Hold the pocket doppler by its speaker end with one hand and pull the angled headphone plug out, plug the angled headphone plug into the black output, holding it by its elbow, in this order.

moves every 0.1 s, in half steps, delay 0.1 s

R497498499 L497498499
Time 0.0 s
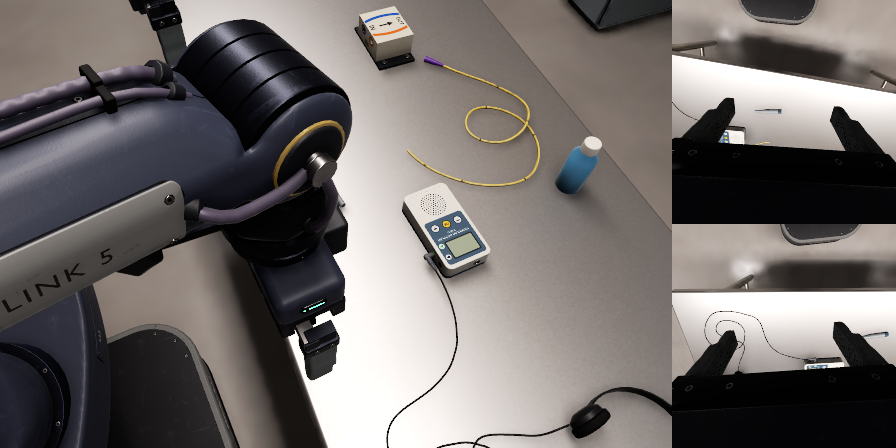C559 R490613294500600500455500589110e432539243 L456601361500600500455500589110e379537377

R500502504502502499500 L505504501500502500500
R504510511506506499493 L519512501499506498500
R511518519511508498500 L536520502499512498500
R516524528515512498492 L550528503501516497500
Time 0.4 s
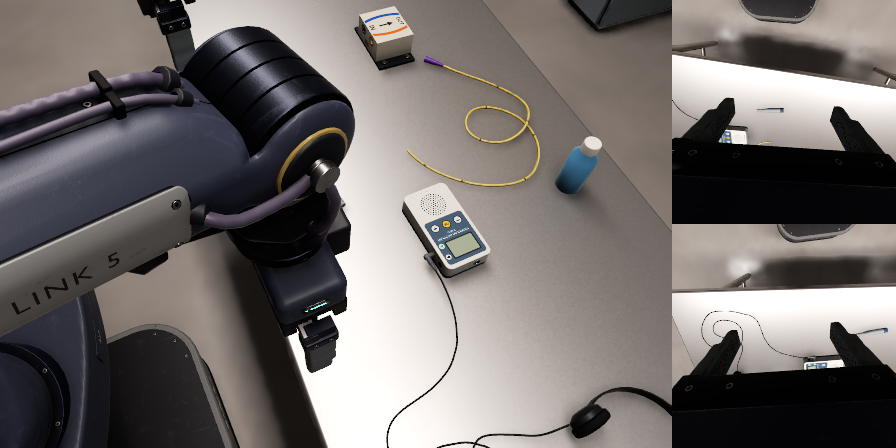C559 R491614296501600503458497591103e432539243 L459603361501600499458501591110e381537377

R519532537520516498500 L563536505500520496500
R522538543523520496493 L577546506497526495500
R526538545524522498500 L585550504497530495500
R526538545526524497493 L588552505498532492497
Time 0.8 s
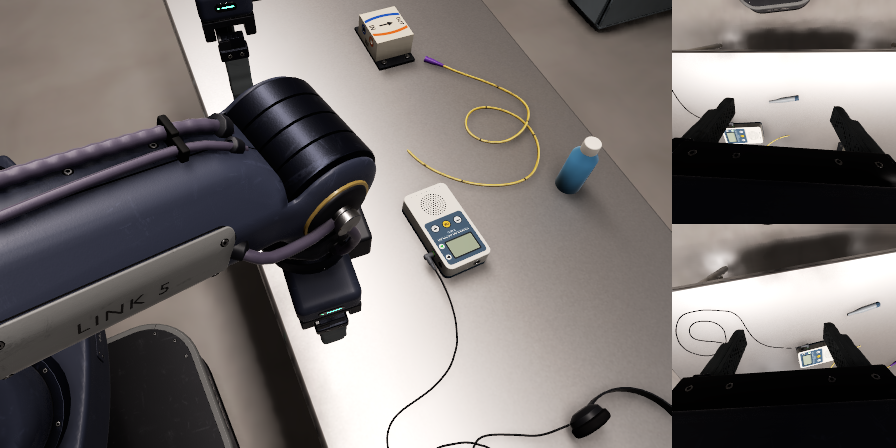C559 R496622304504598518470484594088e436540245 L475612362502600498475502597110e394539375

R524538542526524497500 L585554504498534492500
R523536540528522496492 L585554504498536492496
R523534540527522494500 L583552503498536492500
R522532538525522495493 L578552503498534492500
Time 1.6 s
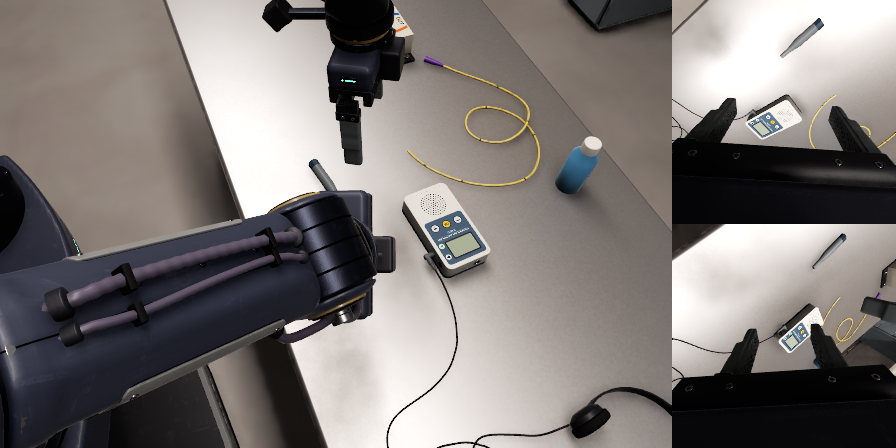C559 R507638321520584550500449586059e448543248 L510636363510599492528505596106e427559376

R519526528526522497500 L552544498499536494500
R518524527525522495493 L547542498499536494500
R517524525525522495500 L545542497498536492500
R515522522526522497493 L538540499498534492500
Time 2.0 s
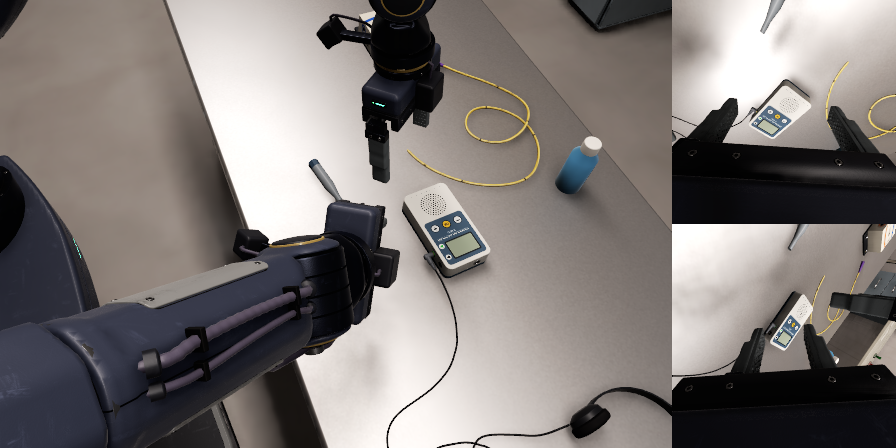C559 R512644328532573561513433573044e456548247 L523646363511599487554505584103e438572377

R514520520526522497500 L533538497498534492500
R514520517526522497492 L528536496498534492500
R512518516528524496500 L523536496499536494497
R512516516527522494495 L518532494497534495500
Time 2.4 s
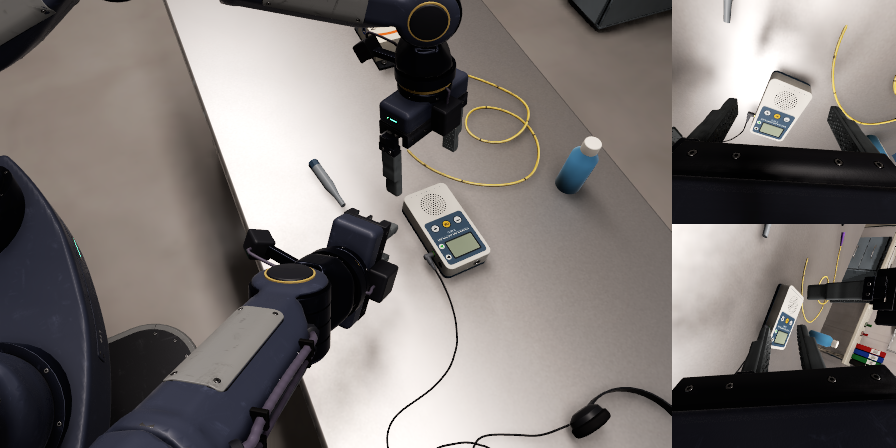C559 R516649332544560567522420556029e469562237 L530655362512598483574503567103e445584377

R510514513523520496500 L512530493497532495500
R508510509520518498500 L507524496499528494500
R504506507517514497500 L502518496499522494500
R502504503512510497500 L499510498498514497500
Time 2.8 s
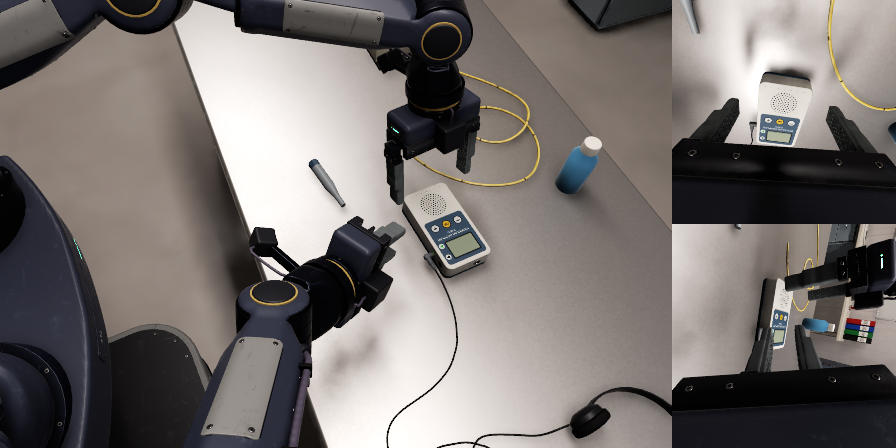C559 R518652334555547569528412538024e479579229 L533661361511597479588501548100e448593376

R499502503506506499500 L499506498499508498500
R499500503502502499497
R497500502500500500497
R498500501500500500497 L496498500500500500500
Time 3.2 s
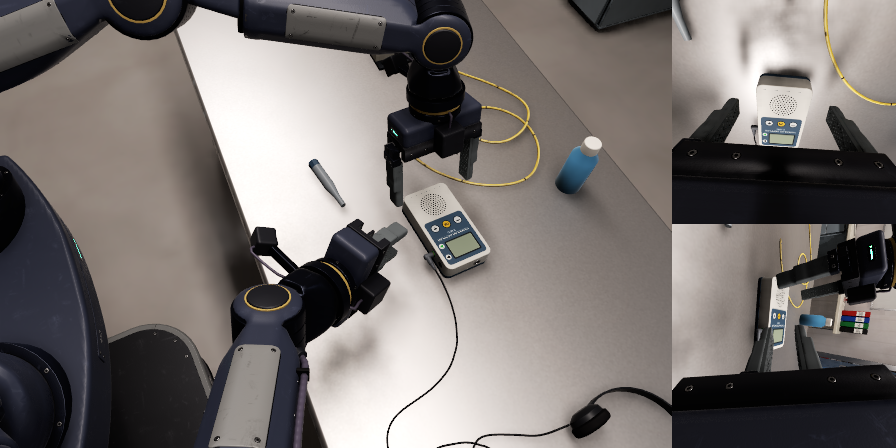C559 R519653334558543569528410533024e482586228 L533662361511597478590500543100e449595376

R498498501
hold
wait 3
R496498500
R494498501 L494496501
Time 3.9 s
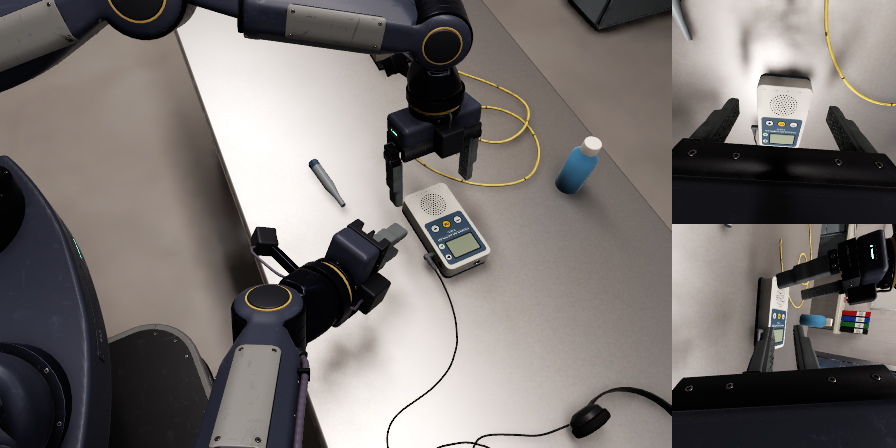C559 R519653334558544569528410533021e482586228 L533662361511597478590500543100e449595376

hold
hold
hold
L500520496500500500493
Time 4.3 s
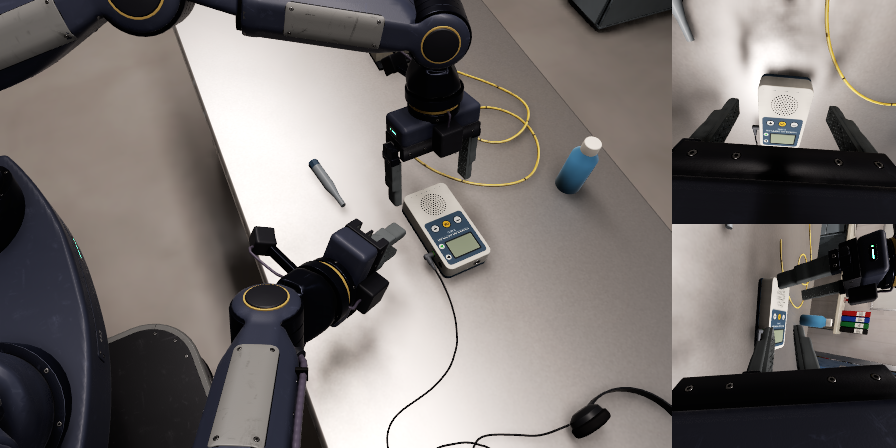C559 R518653335558544569528410533021e482586228 L533662361511597478590500543100e449595376

L501542490500500500486
L503554489
L504546491
L500528493
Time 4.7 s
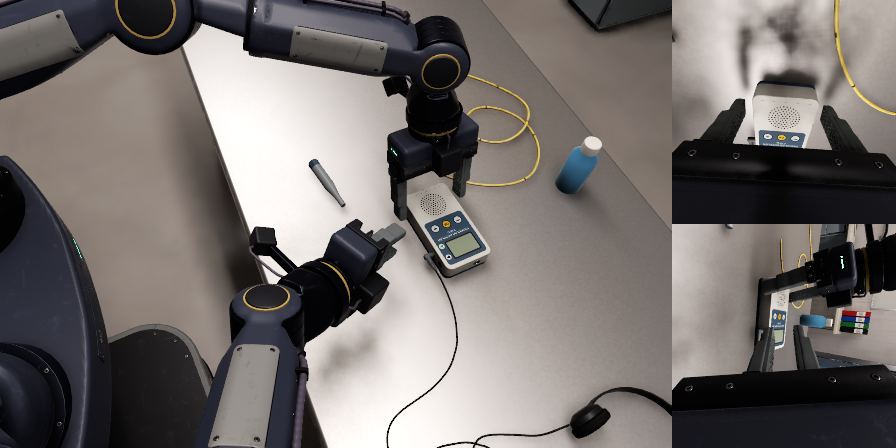C559 R518653335558544569528410533021e482586228 L534671359510597478590500543086e450599375

hold
hold
L497498502500500500460
L497498502500500500460
L496498500500500500460
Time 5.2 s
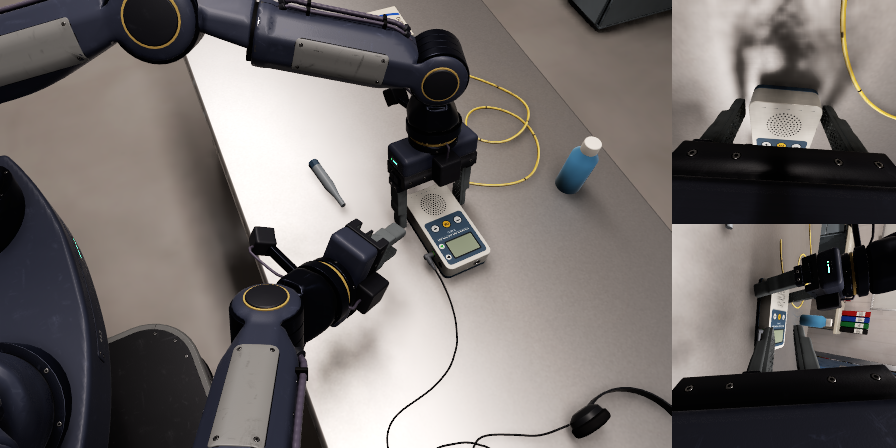C559 R518653335558544569528410533021e482586228 L534674358510597478590500543086e451602374

L496498500499500498460
L497498499499500498460
L498498501500500500490
L498498501500500500490
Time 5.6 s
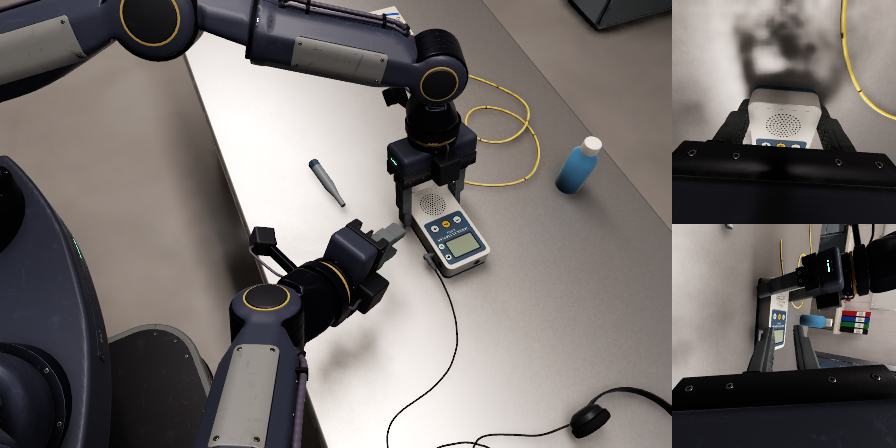C559 R518653335558544569528410533021e482586228 L534674358511597477590500543070e451601374

L497498499499500498490
L496498500
hold
hold
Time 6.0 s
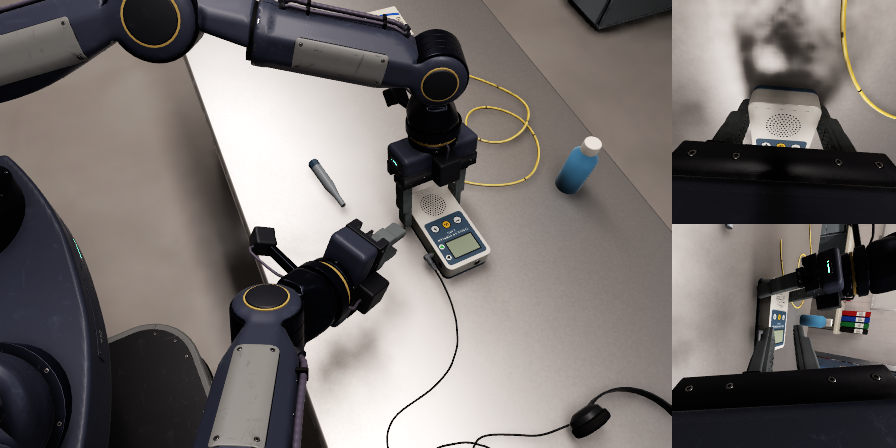C559 R518653335558544569528410533021e482586228 L534674358511597478590500543070e451601374

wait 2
L497494499498496501500
L496488500496494505500
L493480500493490508500
L490474499490486510500
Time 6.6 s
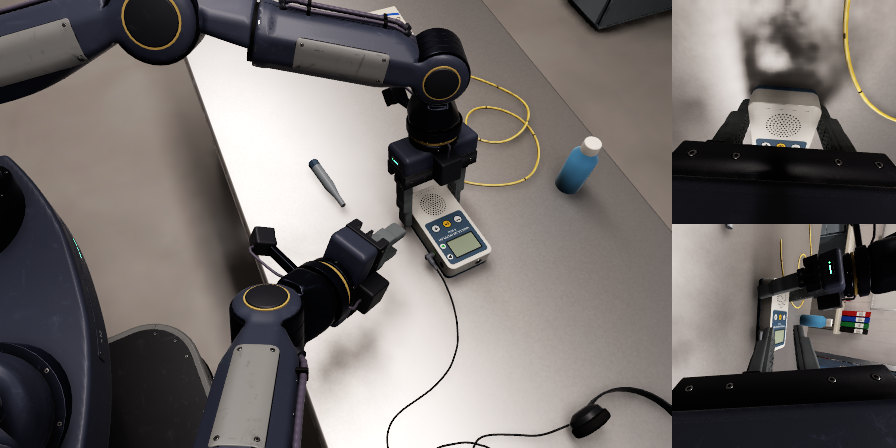C559 R518653335558544569528410533021e482586228 L534673358509597477589503545070e451602374

L483470498487482514500
L474470499485480518500
L467474498485480518500
L461476500485478518500
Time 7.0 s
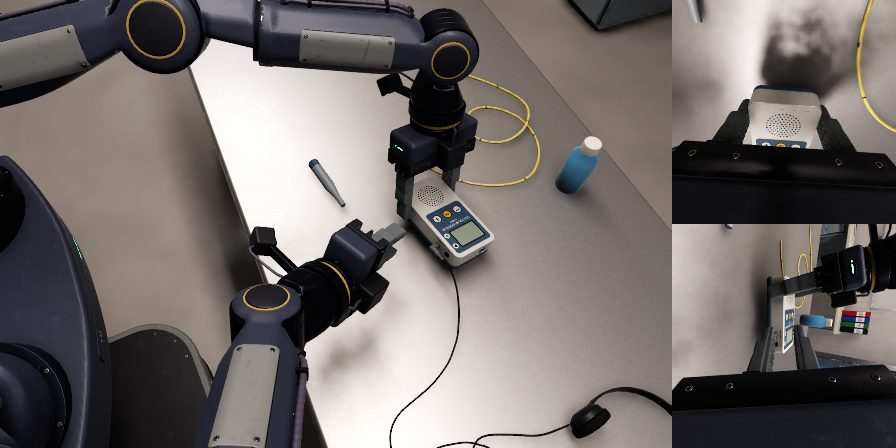C559 R518653335558544569528410533021e482586228 L531668358502595469582516556070e452605373

L453480499485478518500
L449482499485478518500
L451486498486482515500
L456492500489486513500
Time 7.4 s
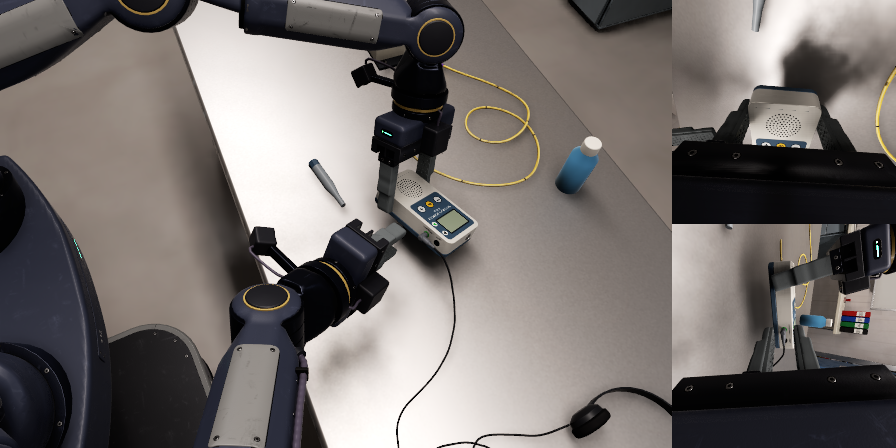C559 R518653335558544569528410533021e482586228 L522664357495591459568533566070e447596382

L465494499490490510500
L474494499492492507500
L484496500
hold
